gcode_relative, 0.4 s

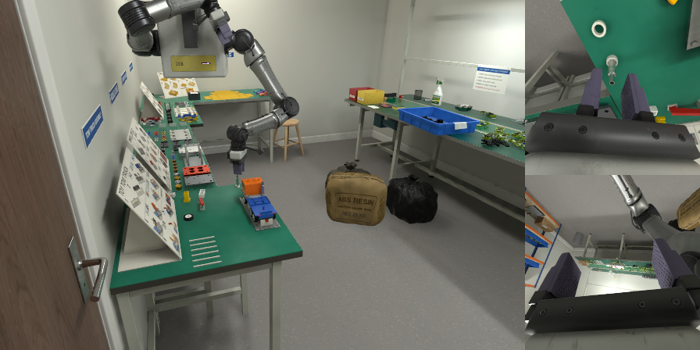R 207 166 647, 16 43 -89, -95 -16 -25, 94. L 327 202 86, 0 1 -100, 96 -27 0, 28. Base. Camera 1739 260 674, -92 3 -40, 4 100 -1

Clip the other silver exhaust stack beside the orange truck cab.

T2 G91 G1 X-0.3 Y-0.1 Z-6.1
